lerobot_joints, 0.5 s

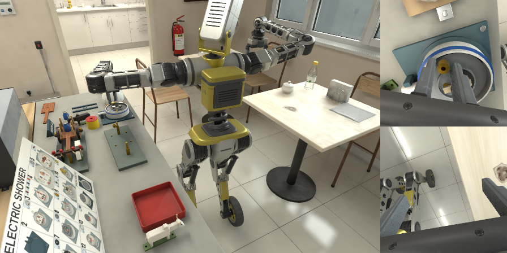R joints 31 104 -9 119 -68 104 -153, 287 -404 241, 0 0 -100, 0 -100 0, 110. L joints 48 90 -53 104 89 -85 -11, 352 474 69, 0 0 -100, -41 -91 0, 25. Torso joints 390. Base. Camera -966 478 697, 79 -28 -54, -34 -94 -1
{"right_j1.pos": 31.3, "right_j2.pos": 104.2, "right_j3.pos": -8.8, "right_j4.pos": 118.8, "right_j5.pos": -67.6, "right_j6.pos": 103.7, "right_j7.pos": -153.5, "right_grip.pos": 100, "left_j1.pos": 48.1, "left_j2.pos": 90.4, "left_j3.pos": -53.3, "left_j4.pos": 103.5, "left_j5.pos": 89.0, "left_j6.pos": -84.8, "left_j7.pos": -10.7, "left_grip.pos": 22, "t1.pos": 390.2, "forward.pos": 0.0, "left.pos": 0.0, "turn_left.pos": 0.0}

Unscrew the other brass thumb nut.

{"right_j1.pos": 31.2, "right_j2.pos": 104.2, "right_j3.pos": -8.8, "right_j4.pos": 118.8, "right_j5.pos": -67.6, "right_j6.pos": 103.7, "right_j7.pos": -153.5, "right_grip.pos": 100, "left_j1.pos": 47.4, "left_j2.pos": 90.4, "left_j3.pos": -52.6, "left_j4.pos": 103.5, "left_j5.pos": 89.0, "left_j6.pos": -84.8, "left_j7.pos": 19.8, "left_grip.pos": 0, "t1.pos": 390.2, "forward.pos": 0.0, "left.pos": 0.0, "turn_left.pos": 0.0}
